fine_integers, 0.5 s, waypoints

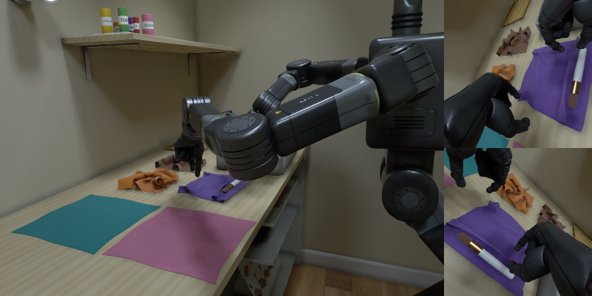R 476 -42 882, 0 0 -100, 100 9 0, 12, tips 15 28 124, 15 65 125, 6 44 75, -10 40 66, -21 39 60. L 544 111 894, 0 0 -100, -70 72 0, 25, tips 15 -19 124, 15 -75 125, 6 -43 74, -10 -40 66, -22 -39 59. Base. Camera 77 939 1191, 40 -89 -24, -91 -41 -2
47635,-4230,88197,-21217,-23152,-72,1157,1519,2779,12408,1550,6497,12525,626,4375,7461,-1024,4012,6615,-2147,3931,5970,54410,11148,89361,11838,-29084,60,2549,1533,-1861,12398,1527,-7487,12499,627,-4333,7411,-992,-4018,6565,-2159,-3882,5945,0,0,0

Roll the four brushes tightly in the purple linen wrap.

45800,-2074,83444,-22584,-21621,139,1184,1520,2868,12401,1535,6541,12531,606,4387,7395,-971,4086,6587,-2120,3945,5961,54396,11090,89369,11838,-29085,56,2540,1451,-1931,12387,1506,-7429,12479,621,-4317,7348,-999,-3988,6489,-2139,-3885,5956,-9,-21,0
